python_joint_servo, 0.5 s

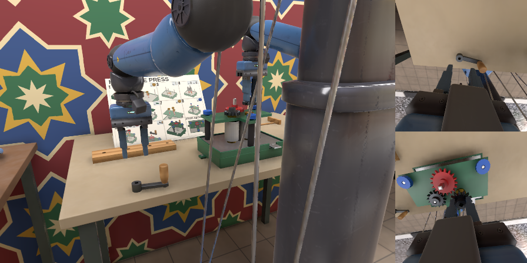R joints -10 -12 120 0 -108 9, 351 -171 204, 0 0 -100, 0 -100 0, 24. L joints 13 -29 115 0 -86 -19, 248 253 112, 0 -1 -100, -10 -100 1, 40. Torso joints 845. Base. Camera -353 331 337, 88 -37 -29, -39 -92 -2
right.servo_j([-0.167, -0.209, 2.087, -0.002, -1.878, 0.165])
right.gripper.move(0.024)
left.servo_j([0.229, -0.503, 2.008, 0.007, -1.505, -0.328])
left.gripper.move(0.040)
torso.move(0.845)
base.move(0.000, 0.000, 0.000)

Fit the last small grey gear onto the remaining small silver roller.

right.servo_j([-0.166, -0.208, 2.089, -0.003, -1.880, 0.164])
right.gripper.move(0.000)
left.servo_j([0.247, -0.495, 1.972, -0.003, -1.476, -0.376])
